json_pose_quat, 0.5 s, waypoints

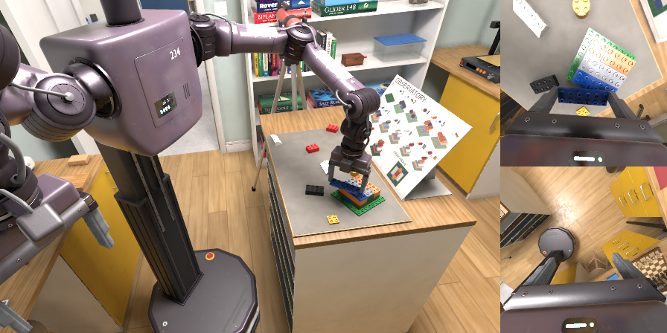R 283 -418 1248, 0 0 -100, 0 -100 0, 110. L 527 267 909, 0 0 -100, 98 -18 0, 95. Base. Camera 595 -483 1557, -39 68 -62, 90 44 -8
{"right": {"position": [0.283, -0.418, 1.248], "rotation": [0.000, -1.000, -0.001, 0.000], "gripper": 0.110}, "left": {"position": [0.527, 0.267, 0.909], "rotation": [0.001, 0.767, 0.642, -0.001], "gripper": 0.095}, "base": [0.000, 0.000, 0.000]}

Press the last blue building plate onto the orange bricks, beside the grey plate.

{"right": {"position": [0.284, -0.419, 1.248]}, "left": {"position": [0.583, 0.327, 0.904], "rotation": [0.002, 0.863, 0.506, -0.001], "gripper": 0.081}}
